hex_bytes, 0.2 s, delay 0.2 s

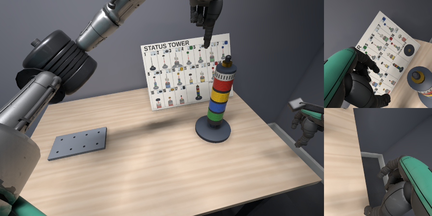R 397 412 304, 0 100 0, 40 0 91, 40, tips 15 9 124, 15 84 125, 6 44 74, -10 40 66, -21 39 60. L 117 144 439, 0 100 1, -29 1 -96, 29, tips 15 -16 125, 15 -78 126, 6 -44 73, -9 -40 65, -21 -39 58. Base. Head 25 33. Camera 1261, -5 66 75, 100 7 0

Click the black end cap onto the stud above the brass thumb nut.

80080080080080080095B8008008008008008008008008008008008008008008005D27D67E88157FE85996B800800800800800800800800800800800800800800800800800800800800
